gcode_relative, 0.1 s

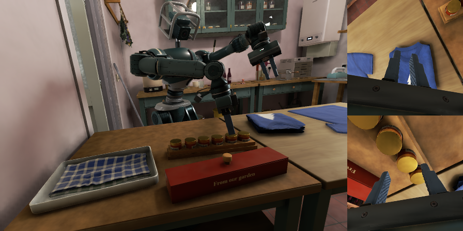R 596 -283 901, 21 14 -97, -59 81 -1, 57. L 631 -48 1066, 43 -19 -88, -88 -30 -36, 18. Base. Camera 888 -768 1105, -76 60 -26, 64 77 -8

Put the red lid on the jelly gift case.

T1 G91 G1 X5.7 Y-10.7 Z5.3 A0.4 B-1.1 C-3.3 S45.3
